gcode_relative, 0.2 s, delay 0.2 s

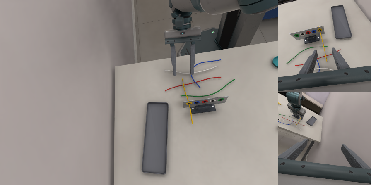R 556 -43 298, 38 83 -40, 90 -23 37, 128. L 440 454 93, 17 61 -78, 96 -28 -1, 55. Camera 599 837 728, 5 -48 -87, -95 24 -18

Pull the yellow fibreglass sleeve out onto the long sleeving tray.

T2 G91 G1 X1.8 Y15.2 Z-13.9 A0.0 B0.0 C0.0 S32.0
